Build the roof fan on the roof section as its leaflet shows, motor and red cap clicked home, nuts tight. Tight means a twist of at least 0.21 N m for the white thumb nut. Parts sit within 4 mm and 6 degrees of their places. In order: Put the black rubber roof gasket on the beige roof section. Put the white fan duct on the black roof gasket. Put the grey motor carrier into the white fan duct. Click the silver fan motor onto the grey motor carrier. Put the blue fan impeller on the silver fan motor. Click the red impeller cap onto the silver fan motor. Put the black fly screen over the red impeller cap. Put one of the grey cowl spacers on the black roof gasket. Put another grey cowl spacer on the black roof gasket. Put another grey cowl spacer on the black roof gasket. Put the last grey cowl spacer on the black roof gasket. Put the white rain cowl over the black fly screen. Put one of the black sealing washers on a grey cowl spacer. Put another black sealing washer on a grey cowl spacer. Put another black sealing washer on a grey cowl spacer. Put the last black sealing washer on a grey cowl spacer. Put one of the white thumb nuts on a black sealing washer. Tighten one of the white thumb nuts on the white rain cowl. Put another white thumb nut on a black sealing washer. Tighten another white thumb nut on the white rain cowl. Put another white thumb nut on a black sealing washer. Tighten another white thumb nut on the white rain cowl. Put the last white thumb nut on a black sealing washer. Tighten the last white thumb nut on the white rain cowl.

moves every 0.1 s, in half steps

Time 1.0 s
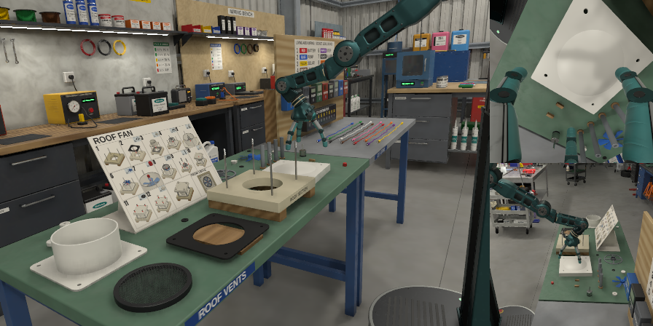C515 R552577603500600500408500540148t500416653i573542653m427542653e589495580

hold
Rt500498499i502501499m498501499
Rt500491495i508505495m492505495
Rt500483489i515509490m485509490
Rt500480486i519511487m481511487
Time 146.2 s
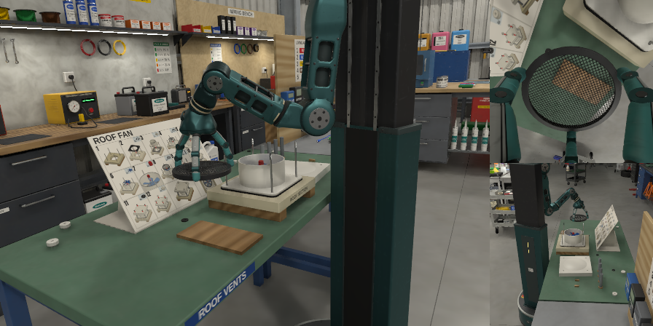C515 R467562482499600499583500444148t500416652i573542652m427542652e541533478

R545458573502532498500
R541462564502528498500
R537468554500526498500
R534472547500524498500
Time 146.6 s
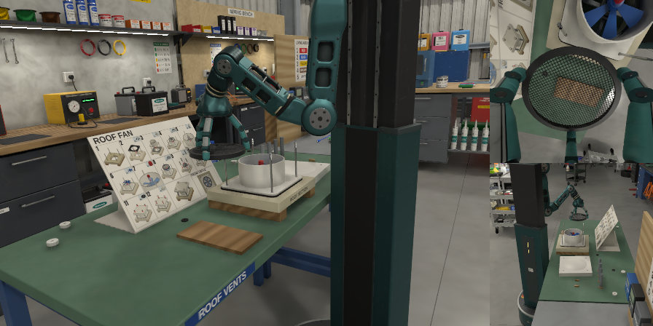C515 R476554496499600499568500427148t500416652i573542652m427542652e543534479

R531478540502520498500
R528486536502518498500
R530494536500520498500
R532498538500522500500
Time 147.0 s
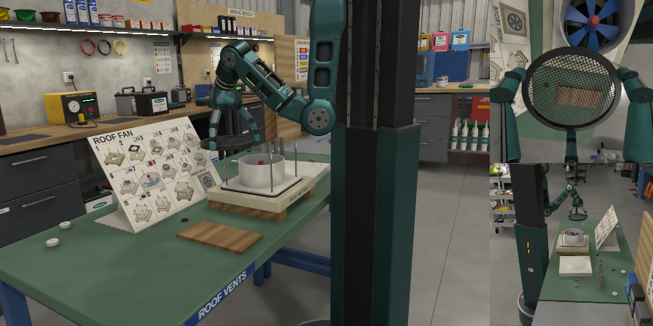C515 R483550505500600500556500417148t500416652i573542652m427542652e544534480

R534500537502524500500
R536500537502524500500
R536500537500522498500
R534500535500522498500
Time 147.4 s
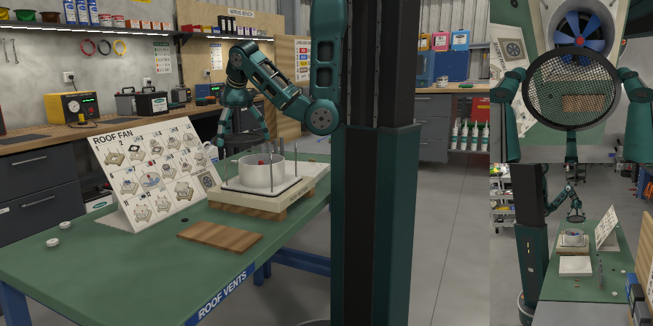C515 R491550513499600500541500409148t500416652i573542652m427542652e547534479

R536500535500524500500i476487506m524487506
R538500535502524500500
R537500531502524498500
R533504528500524498500
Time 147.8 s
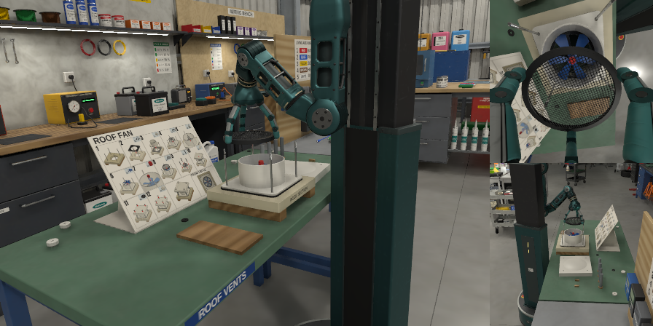C515 R498550520499600500526500403148t500416652i573542652m427542652e549534478

R532510526500520500500
R530516526500518500500
R527518521500516498500
R521514516502514498500
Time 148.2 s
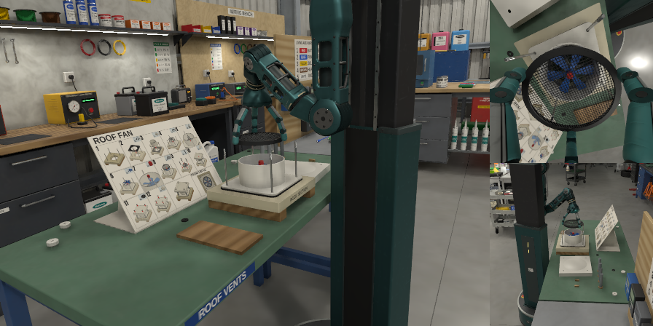C515 R506553526500600500509500400148t500416652i573542652m427542652e551534476

R513508508
hold
hold
R498514502
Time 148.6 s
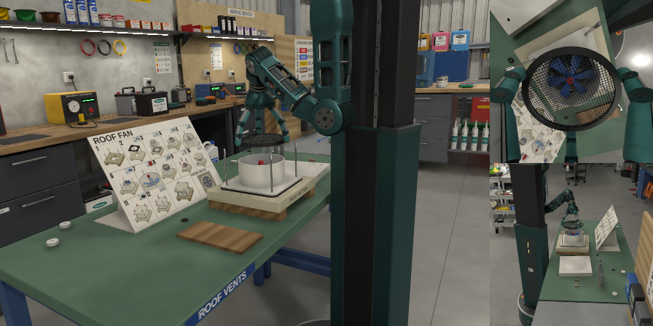C515 R507554527500600500506500400148t500416652i573542652m427542652e552534476

R497528504
R500536502
R500540502
R498536502
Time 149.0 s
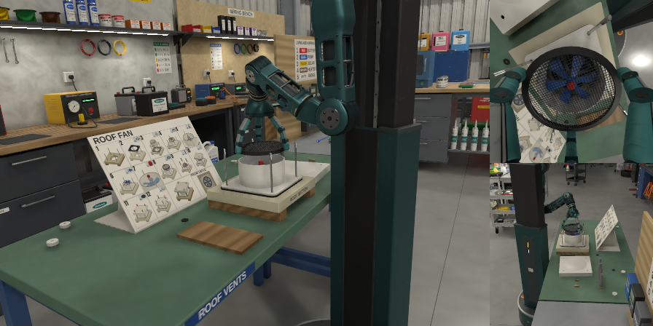C515 R507562528500600500506500400148t500416652i573542652m427542652e555533473

R498526502
R500514500
R500504500
hold
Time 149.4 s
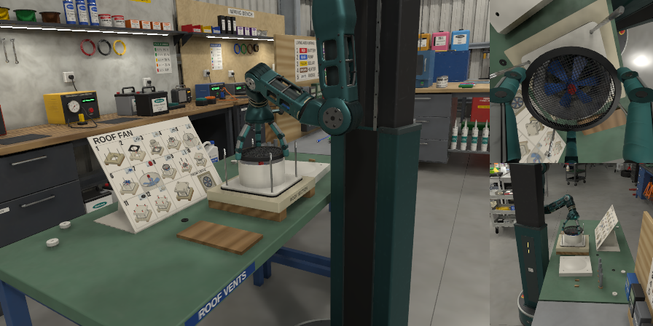C515 R507566528500600500506500400148t500416652i573542652m427542652e556533472

hold
R500502500
R500506500498500502500
R500510500i476487506m524488506
R500512500
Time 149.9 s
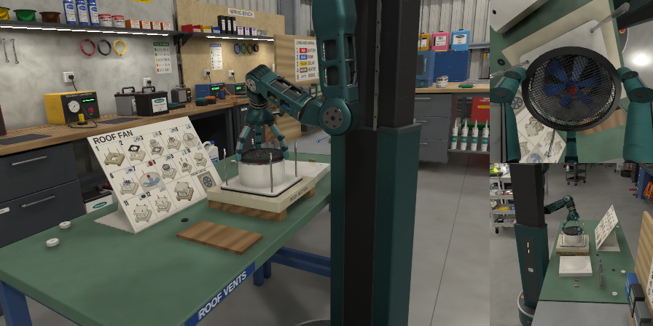C515 R507567528499600499506499400148t500416652i573542652m427542652e556533472

R500512500i476487506m524488506
R500510500i476487506m524488506
R500510500i476487506m524488506
R500510498500498500500i476487506m524488506
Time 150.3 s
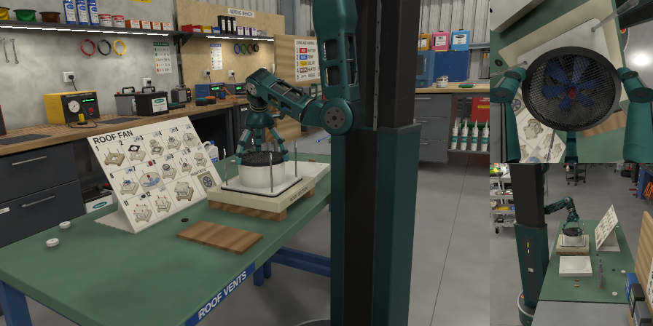C515 R507570528499600499506499400148t500416652i573542652m427542652e557533471

R500510498i475487506m524488506
R500510500i475487506m524488506
R500508500i475487506m524488506
Ri475487506m524488506
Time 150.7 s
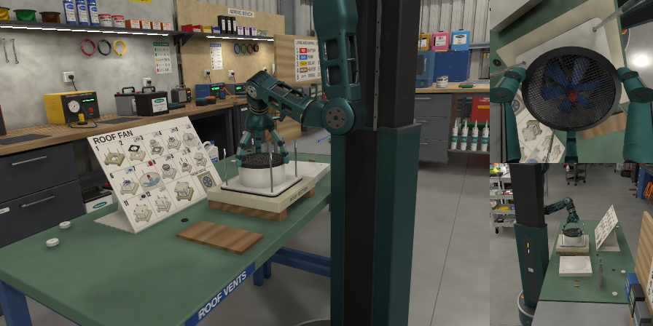C515 R506571528500600500507500400148t500416652i573542652m427542652e557533471

R500500500i475487506m524488506
Ri475488506m524488506
Ri475488506m524488506
Ri475488506m524488506
Ri475488506m524488506
Ri475488506m524488506
Rt500510503i483491505m517492505
Rt500503501i495498502m505498502
Rt500499500i501500500m499500500
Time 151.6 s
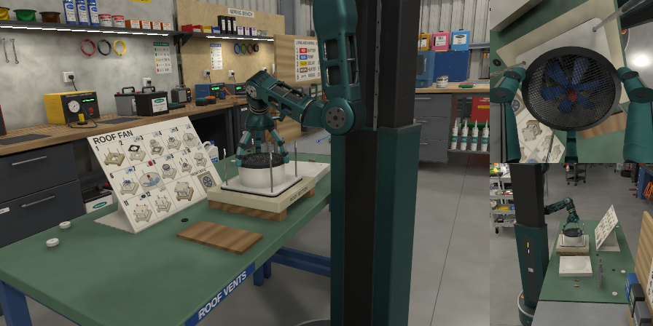C515 R506571528500600500507500400148t500414651i574543651m426543652e557533471

Rt500499500i501501500m499501500
Rt500498500i501501500m499501500
Rt500498499i501501499m498501499
Rt500494497i504502497m496502497
Rt500494496i505503496m495503496
hold
Ri502501499
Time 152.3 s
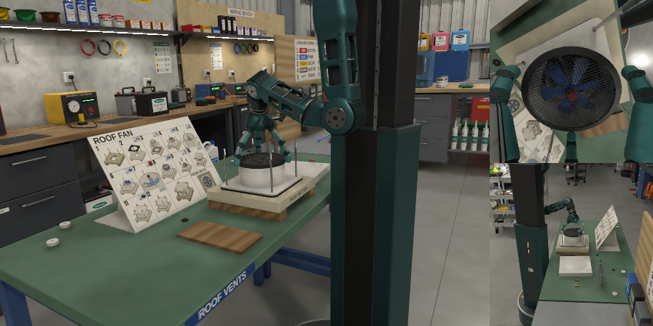C515 R506571528499600499507499400148t500408648i579546648m421546648e557533471

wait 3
Rt500501501
hold
hold
R500478500
R500454500
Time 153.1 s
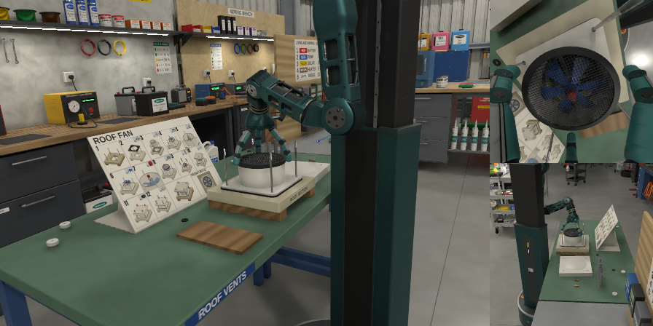C515 R507569528499600499506499400148t500408648i580546648m420546647e557533471

R500432500
R500420500t500503502i497498502m502499502
R496430499t500509504i492496504m507496504
R488448498500496498500t500512504i489494504m510494505
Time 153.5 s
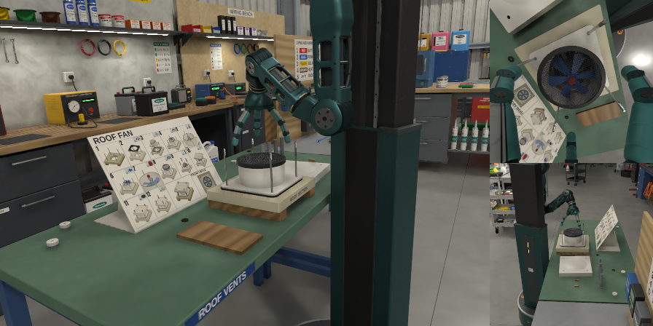C515 R507555528499600500506500400148t500409649i579545649m420546648e551534476

R471470493500488498500t500510503i490494503m511494504
R455490488498482500500t500506501i492495501m508495502
R444498484498478500500i490494500m509495500
R439500479500476500500t500503500i489494500m510494500
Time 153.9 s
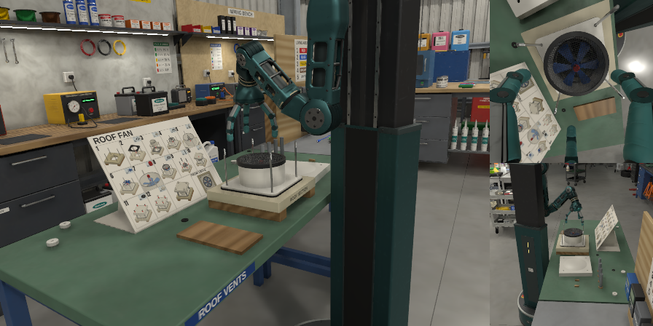C515 R498550525500600499519499402137t500422653i565537652m434538653e544534481

R440500475500476502500t500506500i489494500m510494500
R441500469500476502500t500510500i489494500m510494500
R434500459500472500500t500509500i489494500m510494500
R426500450500470500500t500508500i489494500m510494500
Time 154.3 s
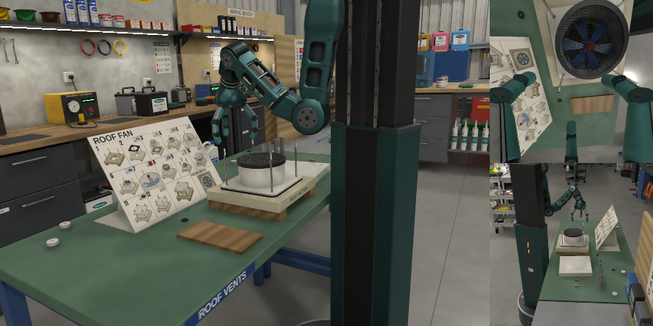C515 R484550518500600500538500407111t500431653i552530652m446531652e538533483

R422500439498468502500t500508499i489494500m510494500
R422500429498466502500t500508499i489494500m510494500
R427500422500466502500t500509500i490494500m510494500
R434498419500466502500t500510500i490494500m510494500
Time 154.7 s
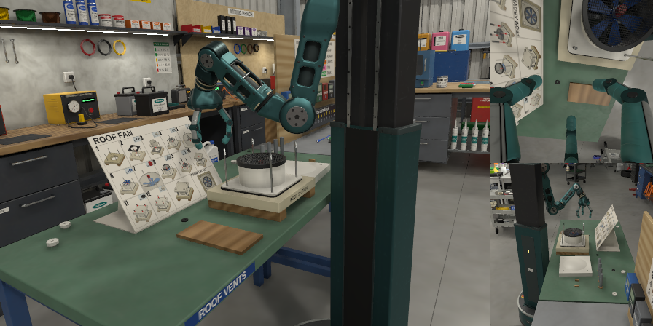C515 R467550503500600500560500420086t500441652i539523652m458524652e530532482

R441498412498466502500t500510500i490494500m510494500
R446500409498468502500t500509500i490494500m510494500
R452500406500468502500t500512500i490494500m510494500
R459500403500470500500t500512500i491495500m511494500
